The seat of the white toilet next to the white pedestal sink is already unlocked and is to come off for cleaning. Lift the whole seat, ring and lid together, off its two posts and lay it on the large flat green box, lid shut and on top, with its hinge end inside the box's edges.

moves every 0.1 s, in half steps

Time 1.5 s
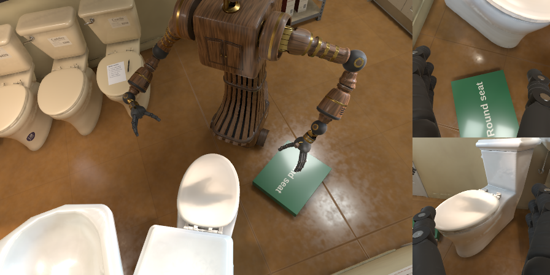C560 R378833455555507417417497445126t500425645i523574647m500574647r477574647e399797564 L575861405443573463449504586126t500576645i523426647m500426647r477426647e642755475

hold
R500502500 L500502500
R500510500e500510500 L500510500e500510500
R500520500e500522502 L500520500e500518498
R500530500e500532502 L500530500e500528496
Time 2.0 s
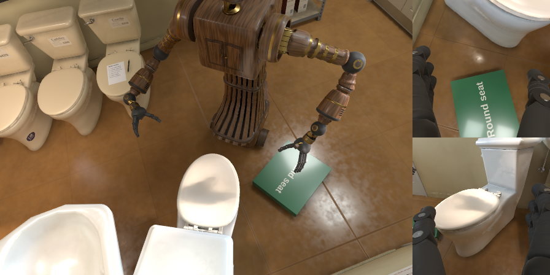C560 R378836455555507417417497445126t500425645i523574647m500574647r477574647e399800563 L575864405443573463449504586126t500576645i523426647m500426647r477426647e641758475

R500538500e500538500 L500538500e500540502
R500546500e502542496 L500548500e497556512
R500550500e503544494 L500552500e494564517
R500544500e502542496 L498544500e497550508
R500538500e500540500 L500538500e500538500
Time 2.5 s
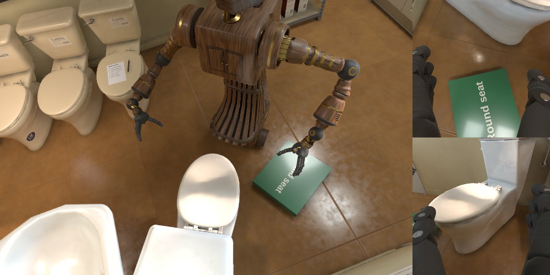C560 R378849455555507417417497445126t500425645i523574647m500574647r477574647e400811562 L575877405443573463449504586126t500576645i523426647m500426647r477426647e641773477

R500538500e500538500 L500538500e500538500
R500538502e500538502 L500538500e500536498
R500538500e500540502 L500538500e500536498
R500540500e500540500 L500540500e500540500
R500538500e500540502 L500538500e500538498
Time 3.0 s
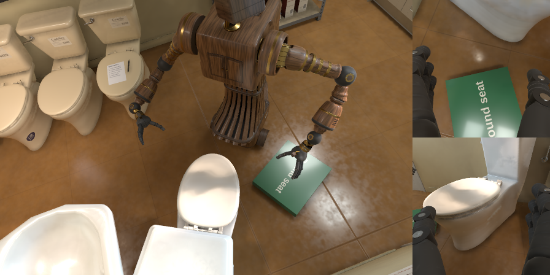C560 R378860455555507417417497445126t500425645i523574647m500574647r477574647e399823562 L575888405443573463449504586126t500576645i523426647m500426647r477426647e641784477

R500538500e500540502 L500538500e500538498
R500540500e500540500 L500540502e500542502
R500538500e500540500 L500538500e500538500
R500536500e500538502 L500536500e500536498
R500538500e500538502 L500538500e500538500
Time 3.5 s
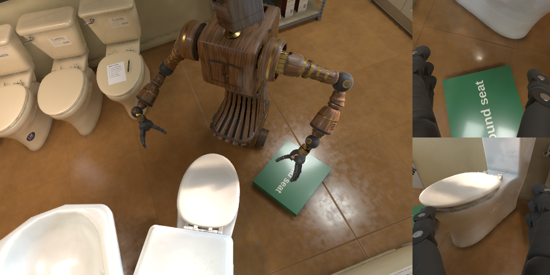C560 R378871455555507417417497445126t500425645i523574647m500574647r477574647e399834562 L575899405443573463449504586126t500576645i523426647m500426647r477426647e641794477

R500540500e500540500 L500540500e500542502
R500540500e500540500 L500540500e500540500
R500540500e500540500 L500540500e500540500
R500538500e500540502 L500538500e500536498
R502536500e500538504 L500536500e503534494
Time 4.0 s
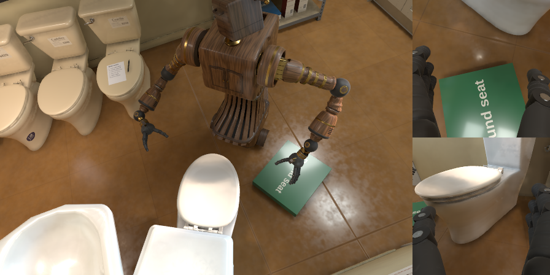C560 R378883455555507417417497445126t500425645i523574647m500574647r477574647e399845562 L575910405443573463449504586126t500576645i523426647m500426647r477426647e641806477

R500532502e497536506 L500532500e503524488
R500524502e495530507 L500524500e506512483
R500512500e498518504 L500512500e503506490
Le500504500
R500500500
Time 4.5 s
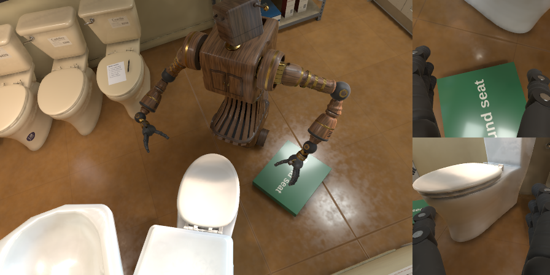C560 R378887455555507417417497445126t500425645i523574647m500574647r477574647e399851564 L575915405443573463449504586126t500576645i523426647m500426647r477426647e642809474

hold
hold
hold
L491498495505496507500t500493500i500507500m500507500r500507500
L477496489510490515500t500488500i500512500m500512500r500512500
L469494486514488522500t500489500i500511500m500511500r500511500
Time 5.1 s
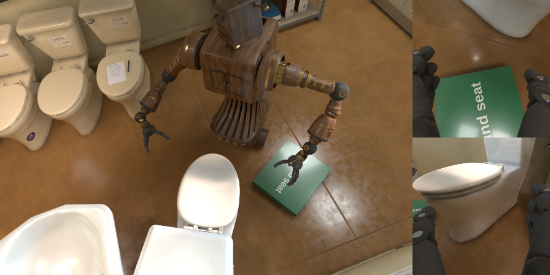C560 R378887455555507417417497445126t500425645i523574647m500574647r477574647e399851563 L572914404440571463445497584119t500569645i523433647m500433647r477433647e641813476

L464492484515488524500t500491500i500511500m500511500r500511500
L460492481517486526500t500493500i500511500m500511500r500511500
L458492479521486527500t500494500i500511500m500511500r500511500
L458492479521488527500t500494500i500511500m500511500r500511500
L458492479521488527500t500493500i500511500m500511500r500511500
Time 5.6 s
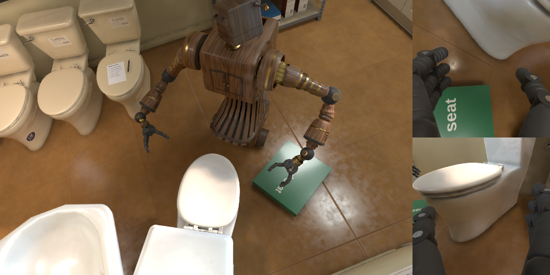C560 R378887455555507417417497445126t500425645i523574647m500574647r477574647e399851563 L562912399429563467440472575093t500559646i523448647m500448647r477448647e634827480

L458492479523488525500t500492499i500511500m500511500r500511500
L456490481525490525500t500491499i500504500m500504500r500504500
L454492481525490525500t500490500i500505500m500505500r500505500
L456492479526490523500t500490500
L456492479526492523500t500499500i500501500m500501500r500501500
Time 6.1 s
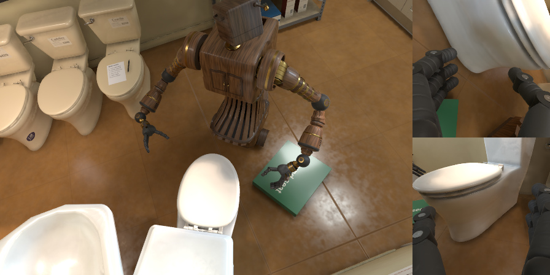C560 R378887455555507417417497445126t500425645i523574647m500574647r477574647e399851563 L548910393418550473444438556069t500547645i523460647m500460647r477460647e624841479

L454492479528494523500t500495499i500504499m500504499r500504499
L454492479528494523500t500498500i500501500m500501500r500501500
L454494479528494521500t500496500i500501500m500501500r500501500
L454494479530496520500t500497500i500501500m500501500r500501500
L452494478530498520500t500490499i500506499m500506499r500506499
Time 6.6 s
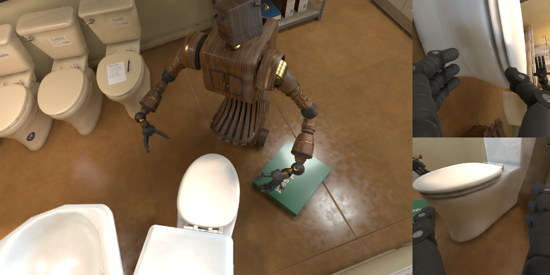C560 R378887455555507417417497445126t500425645i523574647m500574647r477574647e399851563 L535907387409538480458415532063t500542645i523462647m500462647r477462647e610852474

L450494478530498520500t500498500i500501500m500501500r500501500
L450494480530498518500t500499500i500498500m500498500r500498500
L452496480528498515500
L456498483527498513500i500498500m500498500r500498500
L461500486523500509500
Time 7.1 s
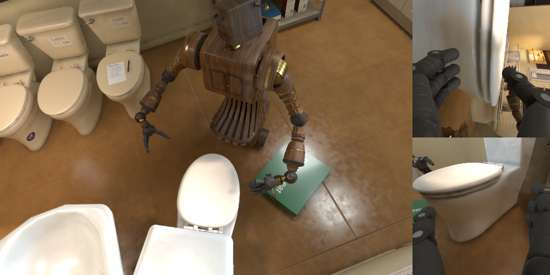C560 R378887455555507417417497445126t500425645i523574647m500574647r477574647e399851563 L522906382405527487472404508059t500539645i523462646m500462646r477462646e595859466

L469500488517500506500
L483498494509500505500
hold
hold
hold
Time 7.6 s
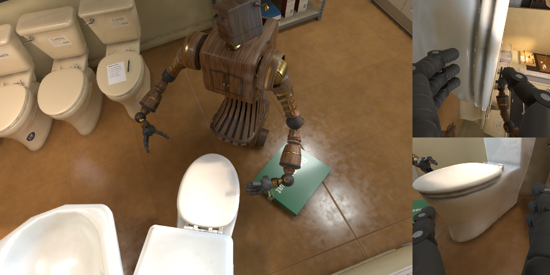C560 R378887455555507417417497445126t500425645i523574647m500574647r477574647e399851563 L517906380403524490476403497059t500539645i523462646m500462646r477462646e591860464

L485496508499500510500
L472492515498500522500
L470496515497498526500
L473500511497500524500
L475500507498500520500
